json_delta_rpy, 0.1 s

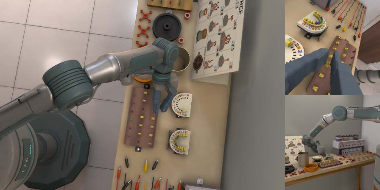R 617 245 89, 3 -74 -67, -96 -22 20, 11. Base. Camera 559 135 1301, 0 13 -99, 99 13 1

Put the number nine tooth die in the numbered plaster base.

{"arm": {"position": {"x": 18.9, "y": 3.9, "z": 1.3}, "rotation": {"roll": 0.1, "pitch": -0.1, "yaw": 3.3}, "grip": 0.11}}
